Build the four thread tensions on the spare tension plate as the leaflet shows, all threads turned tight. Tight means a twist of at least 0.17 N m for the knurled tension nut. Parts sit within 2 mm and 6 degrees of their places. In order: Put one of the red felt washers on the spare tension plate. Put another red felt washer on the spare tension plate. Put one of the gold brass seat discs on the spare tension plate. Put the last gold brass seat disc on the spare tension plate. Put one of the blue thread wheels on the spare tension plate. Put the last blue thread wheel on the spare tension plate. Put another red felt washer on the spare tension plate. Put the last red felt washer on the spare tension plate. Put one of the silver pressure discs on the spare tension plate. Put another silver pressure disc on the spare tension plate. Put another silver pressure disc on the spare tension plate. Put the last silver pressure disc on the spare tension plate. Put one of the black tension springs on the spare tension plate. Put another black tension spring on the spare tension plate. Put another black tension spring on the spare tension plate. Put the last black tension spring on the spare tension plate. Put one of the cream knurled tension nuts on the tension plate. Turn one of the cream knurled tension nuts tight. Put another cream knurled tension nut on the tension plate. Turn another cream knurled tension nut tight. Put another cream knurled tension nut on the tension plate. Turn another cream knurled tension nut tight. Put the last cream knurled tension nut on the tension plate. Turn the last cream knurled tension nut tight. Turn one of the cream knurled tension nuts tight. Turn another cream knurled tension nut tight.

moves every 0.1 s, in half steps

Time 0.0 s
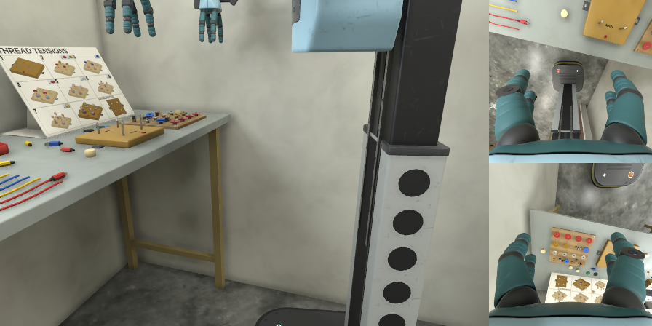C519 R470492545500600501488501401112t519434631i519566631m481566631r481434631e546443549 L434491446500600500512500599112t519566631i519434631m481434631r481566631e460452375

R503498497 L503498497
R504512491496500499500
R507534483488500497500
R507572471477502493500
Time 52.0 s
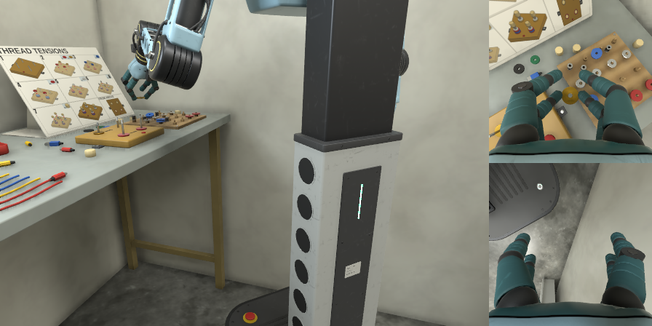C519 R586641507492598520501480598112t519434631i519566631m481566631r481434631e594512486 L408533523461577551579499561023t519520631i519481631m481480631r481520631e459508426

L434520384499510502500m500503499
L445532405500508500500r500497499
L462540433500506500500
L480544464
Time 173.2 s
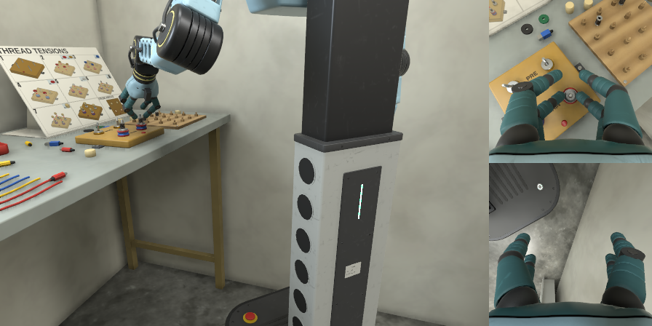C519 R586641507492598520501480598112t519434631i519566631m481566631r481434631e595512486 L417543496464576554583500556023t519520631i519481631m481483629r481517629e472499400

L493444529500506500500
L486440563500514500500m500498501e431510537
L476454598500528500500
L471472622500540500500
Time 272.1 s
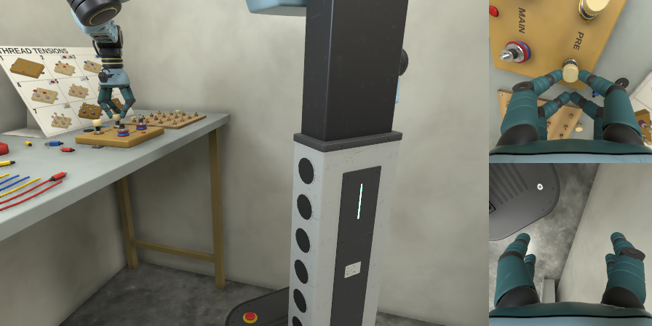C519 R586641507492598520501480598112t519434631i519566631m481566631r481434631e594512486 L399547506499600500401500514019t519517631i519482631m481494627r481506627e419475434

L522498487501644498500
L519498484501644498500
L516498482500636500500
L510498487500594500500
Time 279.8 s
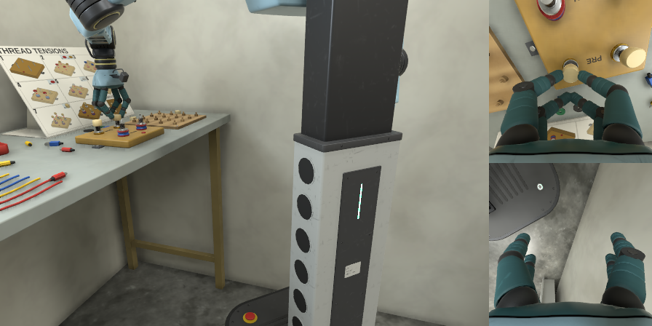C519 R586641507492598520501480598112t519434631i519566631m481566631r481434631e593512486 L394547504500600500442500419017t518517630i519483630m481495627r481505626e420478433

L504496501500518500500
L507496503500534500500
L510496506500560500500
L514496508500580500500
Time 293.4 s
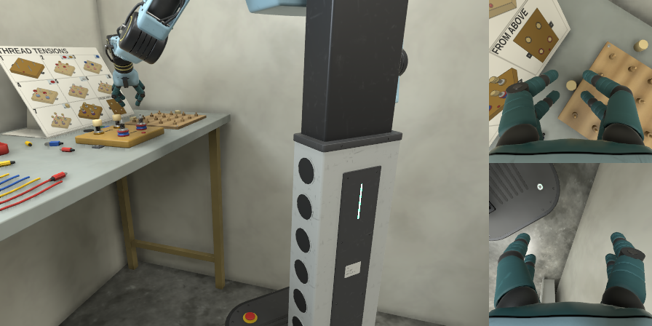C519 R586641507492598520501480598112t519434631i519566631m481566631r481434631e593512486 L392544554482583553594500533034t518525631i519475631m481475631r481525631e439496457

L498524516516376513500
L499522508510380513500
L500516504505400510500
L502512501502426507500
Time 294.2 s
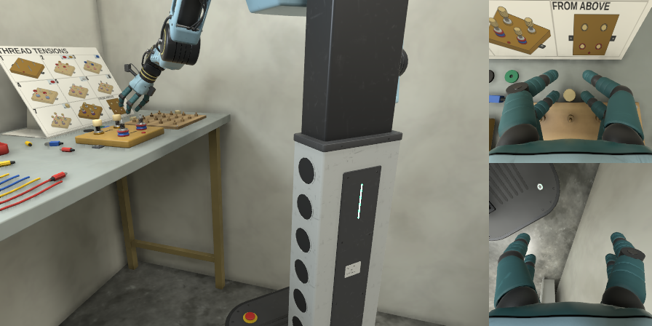C519 R586641507492598520501480598112t519434631i519566631m481566631r481434631e593512486 L390549556439577521533500594034t518525631i519475631m481475631r481525631e455498474

hold
L501498498500500500500
hold
L501506498
L500520496
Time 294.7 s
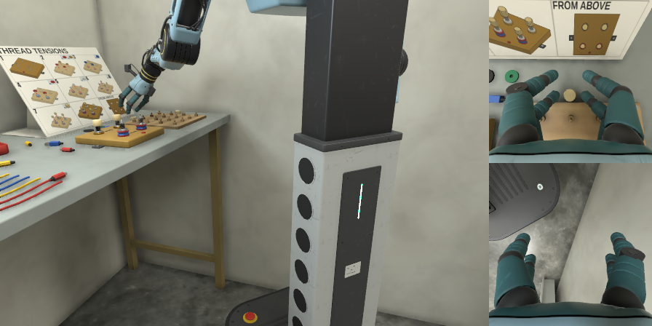C519 R586641507492598520501480598112t519434631i519566631m481566631r481434631e593512486 L390550555439577521533500594034t518525631i519475631m481475631r481525631e455498474

L501530498
L501532496
L501526498
hold
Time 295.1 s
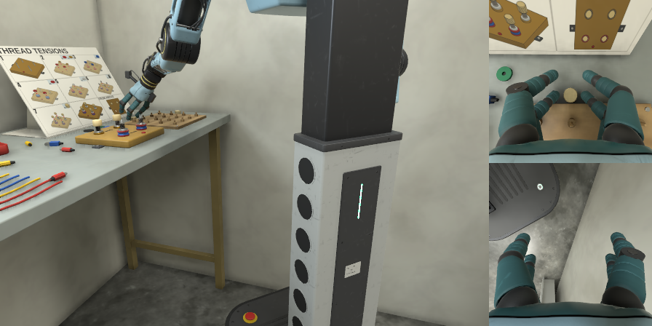C519 R586641507492598520501480598112t519434631i519566631m481566631r481434631e593512486 L390555555439577521533500594034t518525631i519475631m481475631r481525631e455498475

hold
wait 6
Lt500496500i500510500m500505500r500495500
hold
Lt500496500i500504500m500505500r500495500
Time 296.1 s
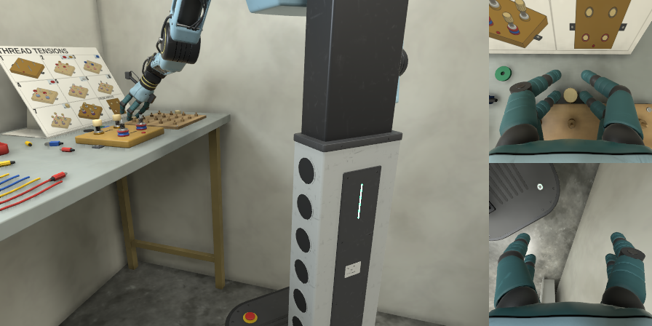C519 R586641507492598520501480598112t519434631i519566631m481566631r481434631e593512486 L390556555439577521533500594024t518522631i519481631m481478631r481522631e455498475

Lt500496500i500503500m500505500r500495500
Lt500496500m500505500r500495500
Lt500496500m500501500r500499500
Lt500499499i500504498m500505498r500495498
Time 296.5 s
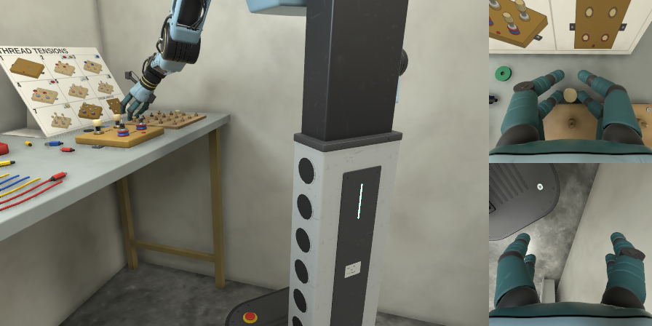C519 R586641507492598520501480598112t519434631i519566631m481566631r481434631e593512486 L390555555439577521533500594017t518517631i519484631m481481631r481519631e455498475

Lt500497499i500508497m500510497r500490497
L501492498t500497498i500508497r500490496
L501484498t500497499m500509497r500491497
L501468498
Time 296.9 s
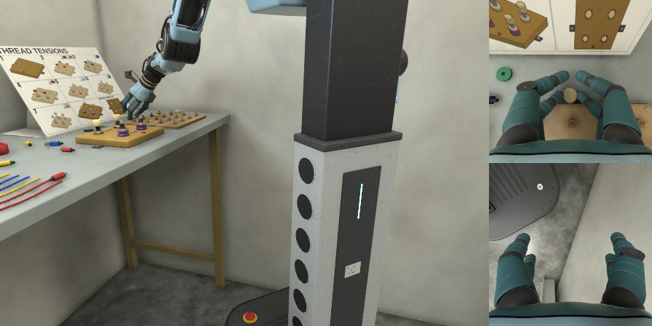C519 R586641507492598520501480598112t519434631i519566631m481566631r481434631e593512486 L390554555439577521533500594007t518514629i519491628m481482631r481518631e455498475

L502454494i500501500r500491497
L505432481e497516471
L509418461500502500500e496526451
L519420424500510500500e500540414
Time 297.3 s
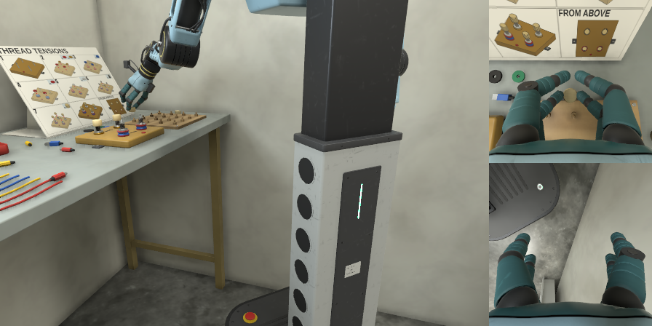C519 R586641507492598520501480598112t519434631i519566631m481566631r481434631e594512486 L391544553440577522534500594005t518513629i519492628m481482631r481518631e455501470

L526432390500518500500e505546379
L530450364500526500500e506542350
L532464354500532500500e507526335
L535476352497538501500e509508325
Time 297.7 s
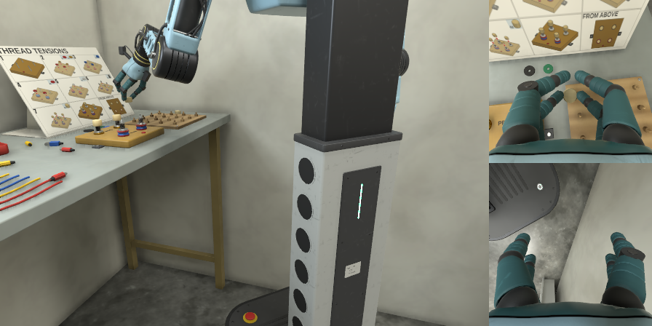C519 R586641507492598520501480598112t519434631i519566631m481566631r481434631e594512486 L396534532443576531546499589005t518513629i519492628m481482631r481518631e456508446

L535484352497540501500e513486320
L536492353497542501500e521466317
L537496351498542499500e529444318
L538500354498542499500e540424327
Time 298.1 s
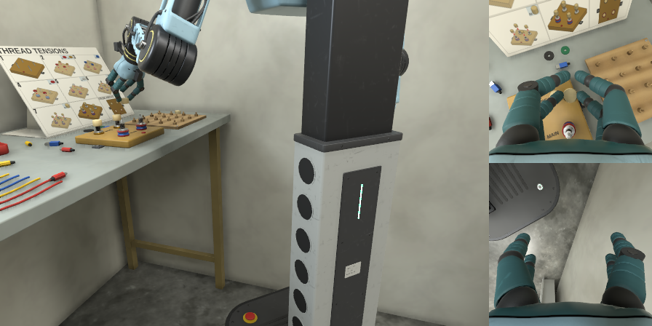C519 R586641507492598520501480598112t519434631i519566631m481566631r481434631e594512486 L402532506452576543567500574005t518513629i519492628m481482631r481518631e459504414

L536506359498538499500e548408345
Re497500501 L530512374500532500500e549404371
L525518394500526500500
L518524421500518500500e543444440
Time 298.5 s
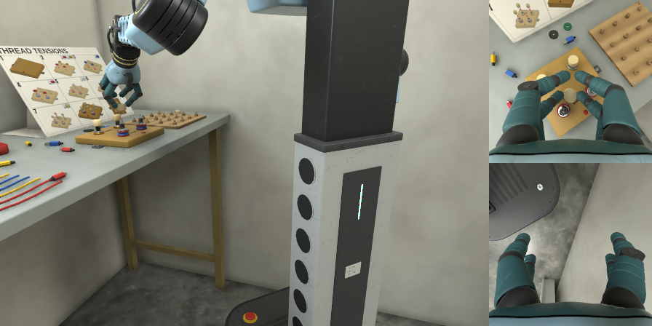C519 R586641507492598521501479598112t519434631i519566631m481566631r481434631e594512486 L408534484463576552581499559005t518513629i519492628m481482631r481518631e468488390

L512524447e545476473
L507518472e533498494
L503510488
hold
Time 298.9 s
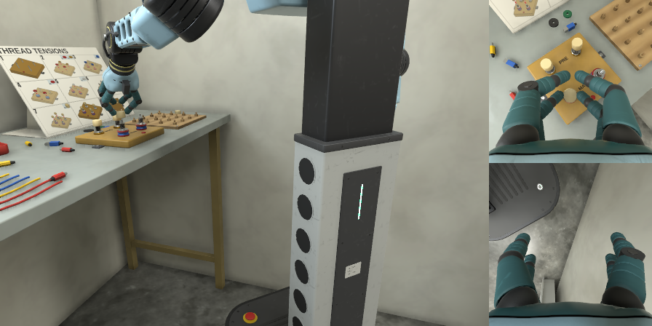C519 R586641507492598520501480598112t519434631i519566631m481566631r481434631e594512486 L410537477465576554583499555005t518513629i519492628m481482631r481518631e474485386

hold
hold
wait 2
L501500503
hold
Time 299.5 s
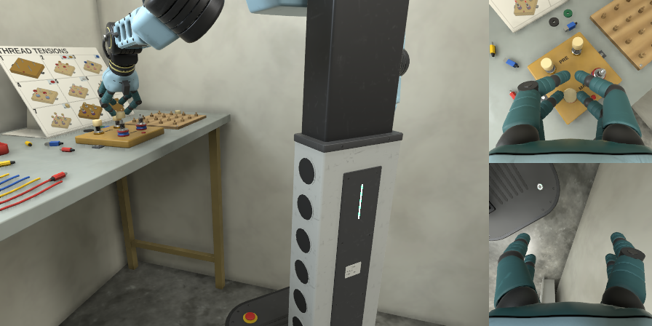C519 R586641507492598520501480598112t519434631i519566631m481566631r481434631e594512486 L409538477465577554583499555005t518513629i519492628m481482631r481518631e474485386

L501500503
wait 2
Le510510506
Le529526520
Le546540531
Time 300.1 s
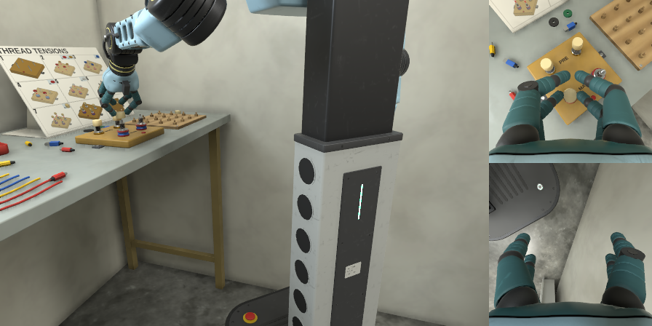C519 R586641507492598520501480598112t519434631i519566631m481566631r481434631e594512486 L409538477465577554583500555005t518513629i519492628m481482631r481518631e475487387

Le546540535
hold
hold
hold
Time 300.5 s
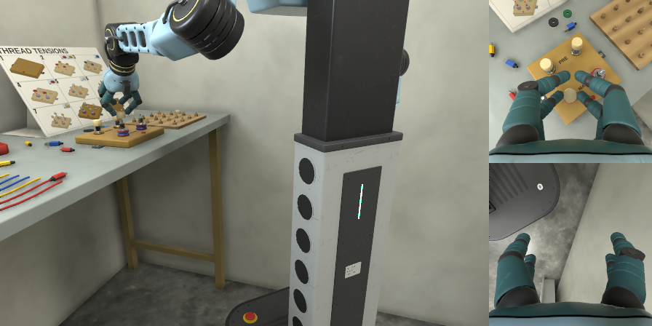C519 R586641507492598520501480598112t519434631i519566631m481566631r481434631e594512486 L410538477465577554583499555005t518513629i519492628m481482631r481518631e481492392

hold
hold
hold
L502502501
L503504499
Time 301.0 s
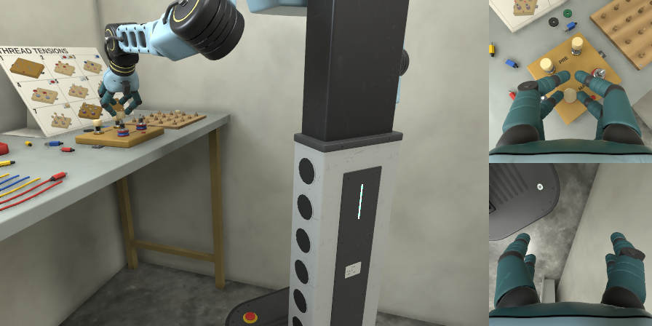C519 R586641507492598520501480598112t519434631i519566631m481566631r481434631e594512486 L410538477465577554583500555005t518513629i519492628m481482631r481518631e481492392

L503506499
L503506499
L502508501
L502510501
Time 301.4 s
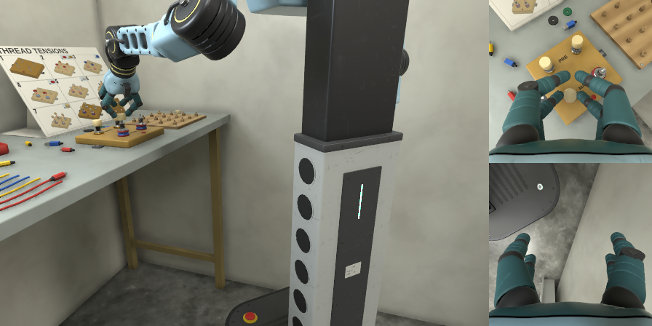C519 R586641507492598520501480598112t519434631i519566631m481566631r481434631e594512486 L410539477465577554583500555005t518513629i519492628m481482631r481518631e482492392

L500510500
L500508500
hold
hold
hold
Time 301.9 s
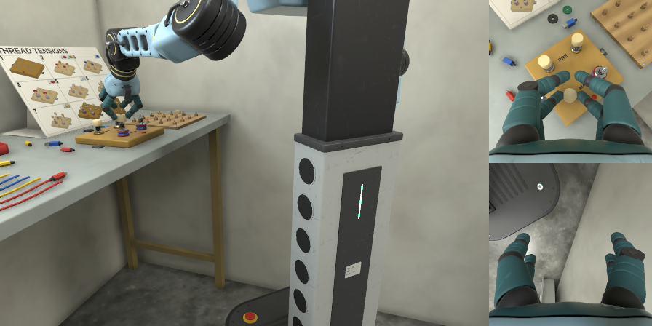C519 R586641507492598520501480598112t519434631i519566631m481566631r481434631e594512486 L410540477465577554583500555005t518513629i519492628m481482631r481518631e482492392

L501502503491522496500
L502502505481550493500
L503504508470586490500
L505504510459612490500
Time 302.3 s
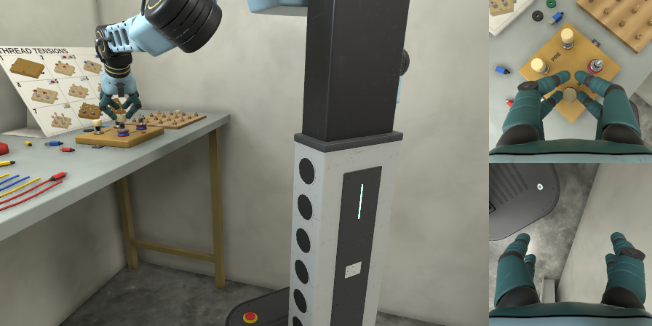C519 R586641507492598520501480598112t519434631i519566631m481566631r481434631e594512486 L411541477481582553594501533005t518513629i519492628m481481631r481517630e468488389

L509504510452626496500
L514504508448632505500
L517504505451634515500
L518506498454634525500
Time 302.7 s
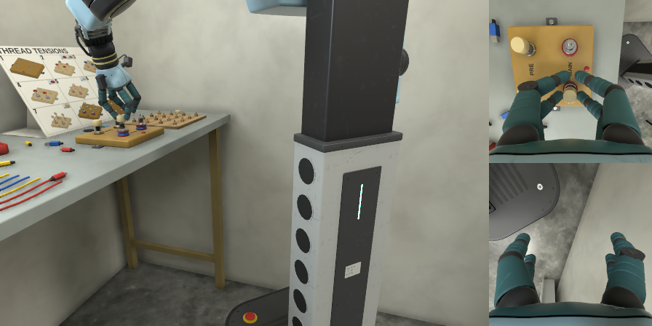C519 R586641507492598520501480598112t519434631i519566631m481566631r481434631e594512486 L413542478512595528590502456005t518513629i519492628m481481631r481517630e439475395

L518506492461634534500
L516506487470636538500e428428547
L514504482484638530500
L509502478494642515500e494480500
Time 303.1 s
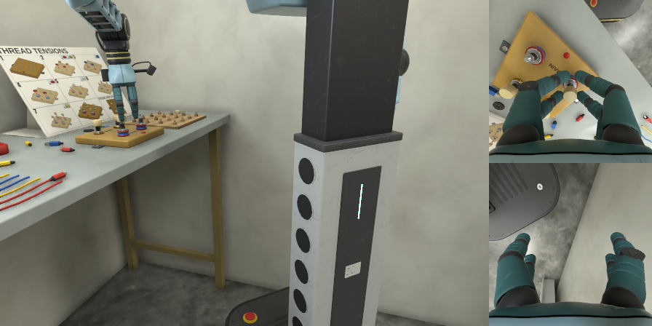C519 R586641507492598520501480598112t519434631i519566631m481566631r481434631e594512486 L416543476502600501528501404005t518513629i519492628m481482631r481517631e425463404

L501500477499644504500e518510481
L494500476500646500500e528524477
L489500479500646500500e528526479
L486500481499646502500e519518484
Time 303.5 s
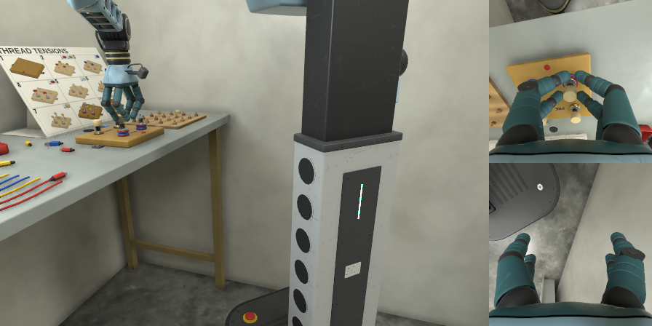C519 R586641507492598520501480598112t519434631i519566631m481566631r481434631e593512486 L415543472500600500444501417005t518513629i519492628m481481631r481517631e429466400

L482500484499646502500e512510492
L480500490499646502500e508508497
L479500494500644500500e497498503
L477500499500646500500e493498508
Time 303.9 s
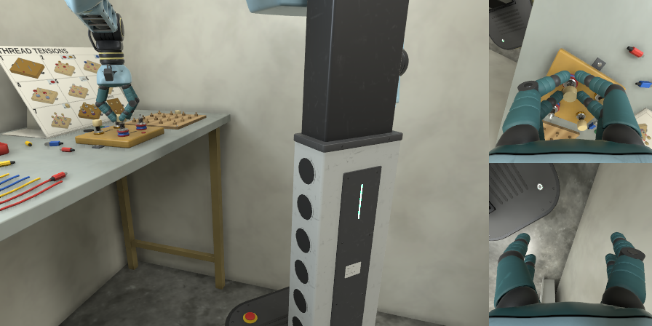C519 R586641507492598520501480598112t519434631i519566631m481566631r481434631e593512486 L411543470500600500400500491005t518513629i519492628m481481631r481517631e431467399

L476500506499646502500e484488513
L479500511499646502500
L483500515499646502500
L487500516500638500500
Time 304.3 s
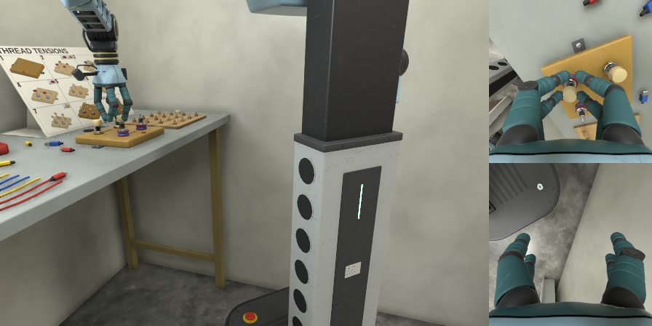C519 R586641507492598520501480598112t519434631i519566631m481566631r481434631e594512486 L408543471500600500431501572005t518513629i519492628m481481631r481517631e426463402

L493500512502596501500
L497500507502548501500
hold
hold
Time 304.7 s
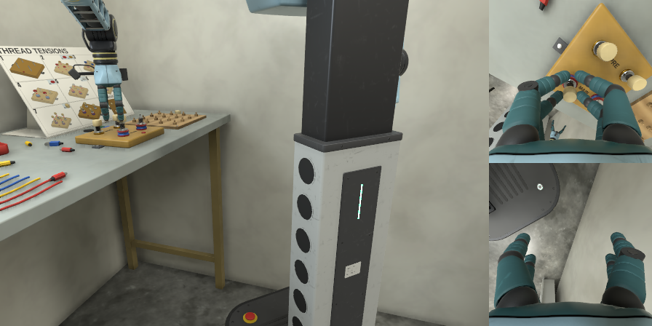C519 R586641507492598520501480598112t519434631i519566631m481566631r481434631e594512486 L407543473500600500467500594005t518513629i519492628m481481631r481517631e424460404

hold
L501500498500496500500t500501500
L503498499500490500500t500503501i500496501m500505498r500496498
L503498497500478500500t500509502i500488503m500498500r500503500
